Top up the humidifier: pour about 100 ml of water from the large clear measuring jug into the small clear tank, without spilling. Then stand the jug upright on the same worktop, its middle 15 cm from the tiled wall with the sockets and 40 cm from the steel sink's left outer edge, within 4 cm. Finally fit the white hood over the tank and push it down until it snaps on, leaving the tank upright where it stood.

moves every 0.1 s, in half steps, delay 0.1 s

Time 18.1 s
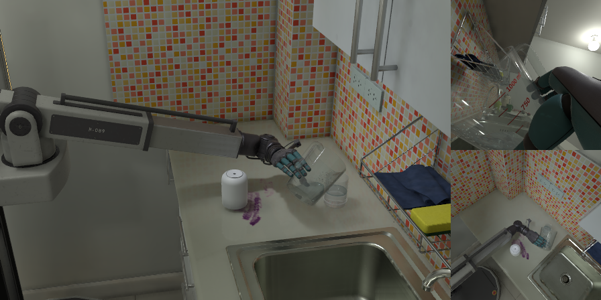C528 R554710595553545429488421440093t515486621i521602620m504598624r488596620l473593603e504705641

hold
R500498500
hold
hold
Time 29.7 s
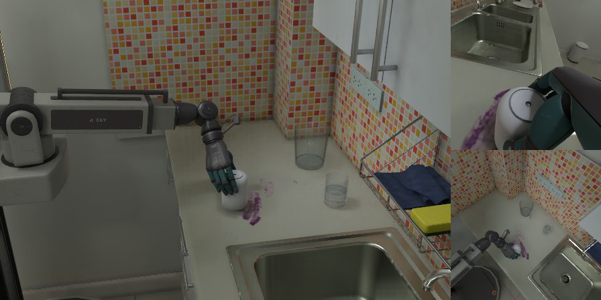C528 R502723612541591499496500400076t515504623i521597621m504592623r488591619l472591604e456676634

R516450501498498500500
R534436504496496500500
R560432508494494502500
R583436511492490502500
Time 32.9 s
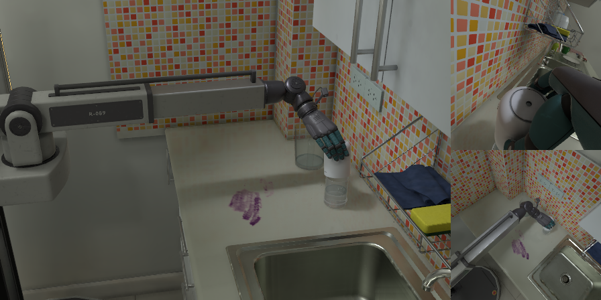C528 R580701620543590491527478406075t515505623i521597621m504593623r488591619l472591604e523663645

R503500488502500500500
R503500486504500500500
R501502488506500500500
R503504490510500503500
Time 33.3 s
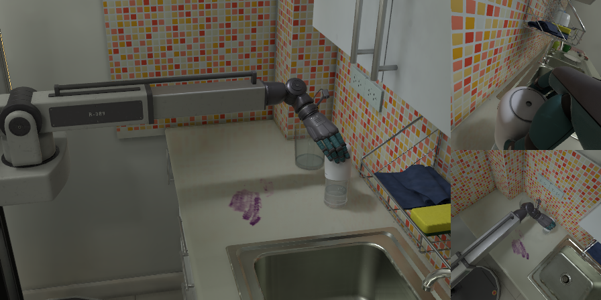C528 R580701618543590493527480406075t515505623i521597621m504593623r488591619l472591604e523664643

R503506488512500503500
R503508490512500503500
R501508490512500503500
R501508490512500503500
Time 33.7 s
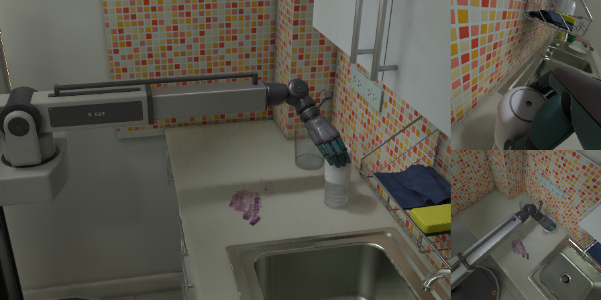C528 R581703617542591501528489405075t515505623i521597621m504593623r488591619l472591604e524663638

R503508490514500503500
R503508490512500503500
hold
R500500498502500500500
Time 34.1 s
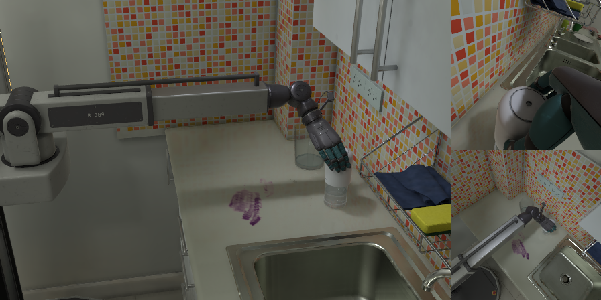C528 R581705615540591509528497404075t515505623i521597621m504593623r488591619l472591604e525662634

R500498500502500500500
hold
R500502498
R500512498
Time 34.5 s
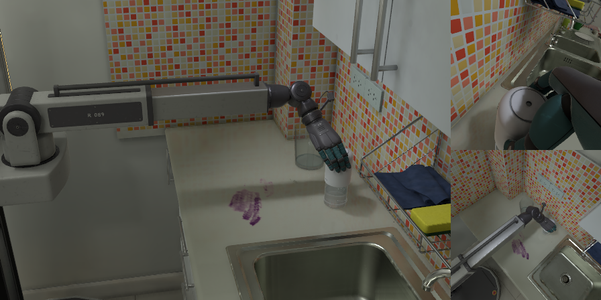C528 R581705615540591510528498404075t515505623i521597621m504593623r488591619l472591604e525662633

R500524498
R500534498
R500542498
R500544498
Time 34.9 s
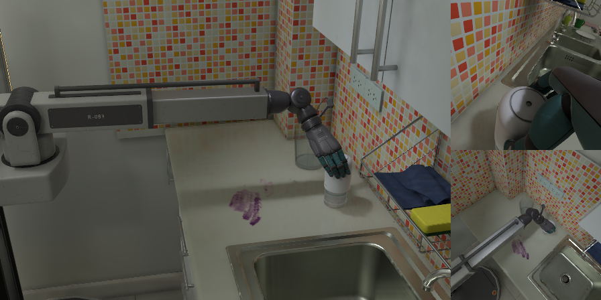C528 R581711615540591510528498404075t515505623i521597621m504593623r488591619l472591604e525666633

R500540500
R500526500
R498518498
R498514498
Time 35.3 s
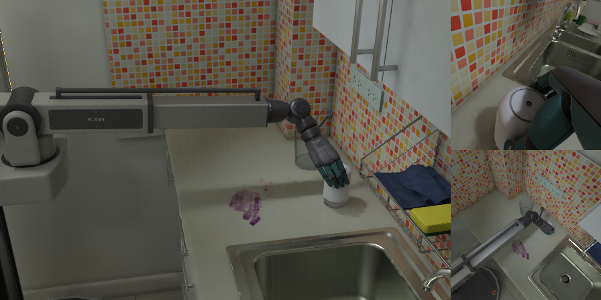C528 R581719615540591510528498404075t515505623i521597621m504593623r488591619l472591604e525674633

R500510498
hold
hold
R502502498t502529496i499487502m500489500
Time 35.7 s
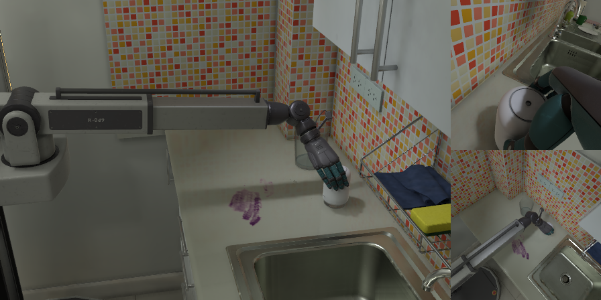C528 R581720615540591510528498404075t515505623i521597621m504593623r488591619l472591604e525676633

R502500498t500510500i499496501m500496500
R502498498t500499500i500501500m500501500
Rr500501500l500501500
Ri500500499m500501500r500502500
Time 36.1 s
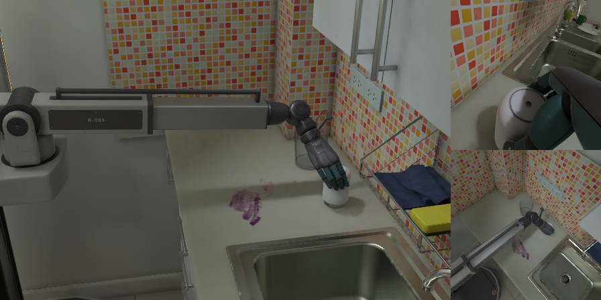C528 R581720615540591510528498404079t515502623i521599621m504594623r488591619l472591604e525675633

R500498500t501501500i500501499m500501500l500502499
R500486500t501499500i500507497m500503500r500504500l500503499
R498472498t501493500i500509496m500507500r500506500l500506497
R490454495t500486499i500513493m500510500r500512500l500507497
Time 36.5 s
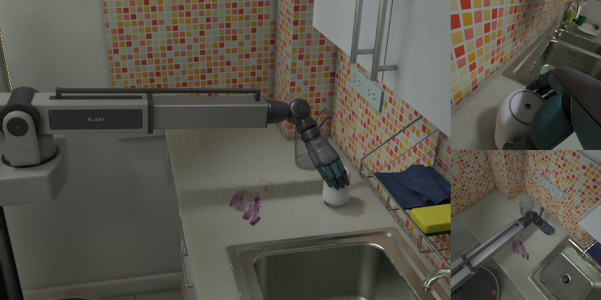C528 R581718615540591510528498404083t515501622i521602619m504596623r488594619l472593603e525674633

R480440493t500485497i500513492m500511498r500514498l500508496
R469432490i500511493m500508498
R459434489t500496498m500505498
R457432487i500502499l499504498
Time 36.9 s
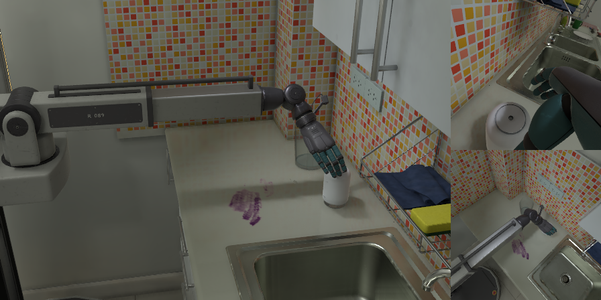C528 R575705614540591510528498404093t515486620i521617610m504608621r487609618l472602598e521663632

R457434487i500499501
R461444488i500498502
R469454490i500497502
R478468493i500497502
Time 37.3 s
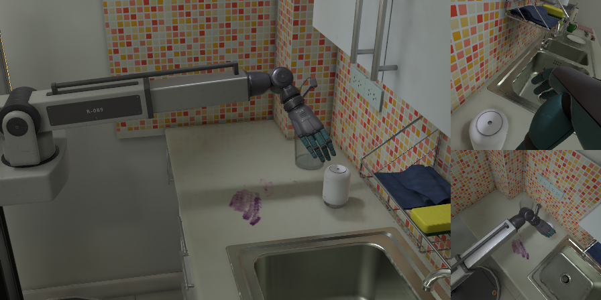C528 R566691611540591510528498404093t515486620i521616611m504609621r487609617l471605596e511651630

R488482495i500497502
R496494498i500497502
Ri500497502
hold
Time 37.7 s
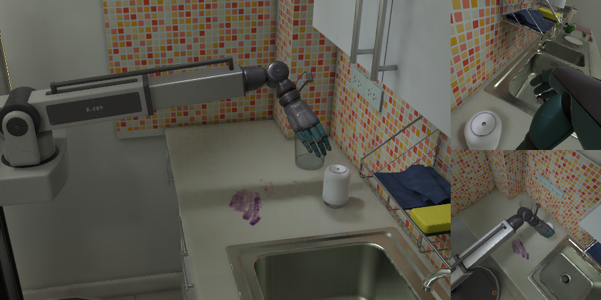C528 R563688611540591510528498404093t515486620i521613613m504609621r487609617l471605596e508647629

Ri500497502
hold
Ri500497502
hold
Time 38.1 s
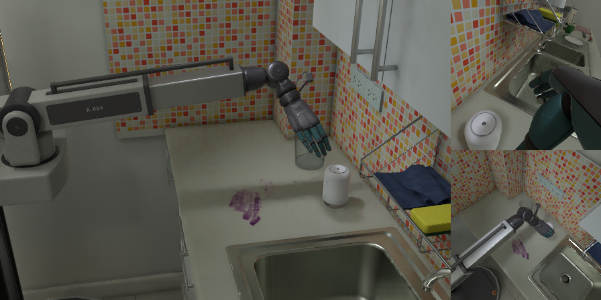C528 R563688611540591510528498404093t515486620i521610615m504609621r487609617l471605596e508647629

Ri500498501
hold
hold
hold
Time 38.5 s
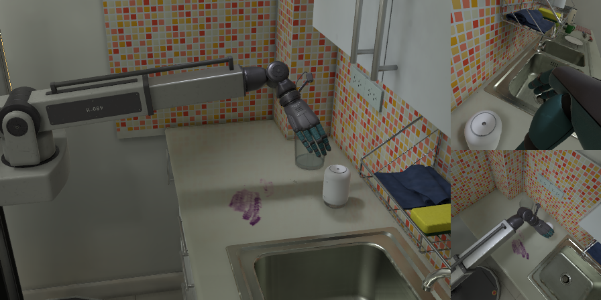C528 R563688611540591510528498404093t515486620i521608617m504609621r487609617l471605596e508647629

hold
hold
hold
hold
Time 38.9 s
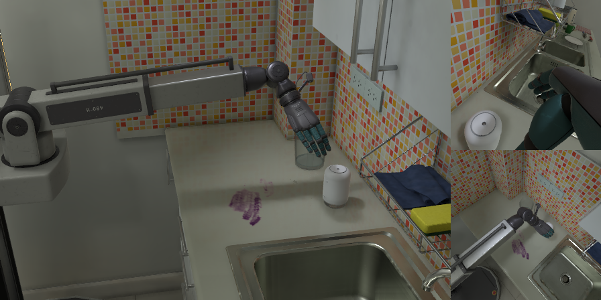C528 R563688611540591510528498404093t515486620i521608617m504609621r487609617l471605596e508647629

hold
hold
hold
hold
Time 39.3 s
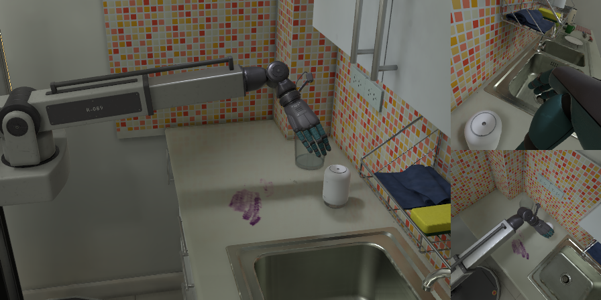C528 R563688611540591510528498404093t515486620i521608617m504609621r487609617l471605596e508647629

done
